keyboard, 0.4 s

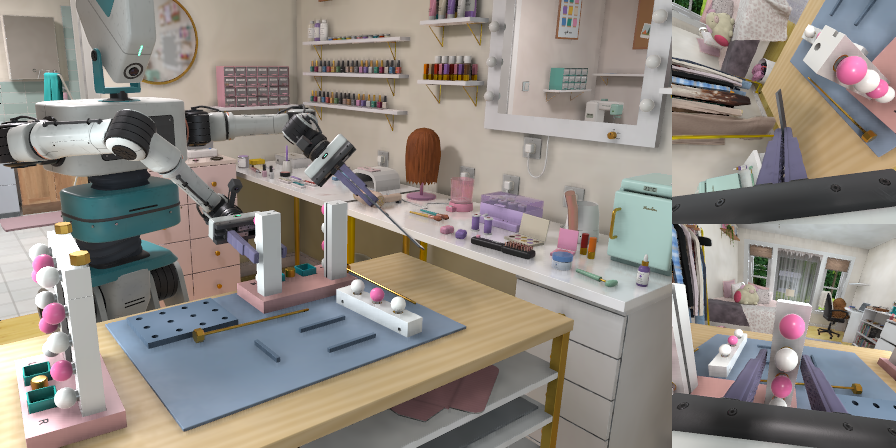R -141 383 1153, 56 17 -81, -82 0 -57, 55. L 86 309 1342, 70 60 -39, -68 73 -11, 3. Base. Camera 503, 0 27 96, 100 -1 0

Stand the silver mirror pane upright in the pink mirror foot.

R> a13 r16 w17 L> x3
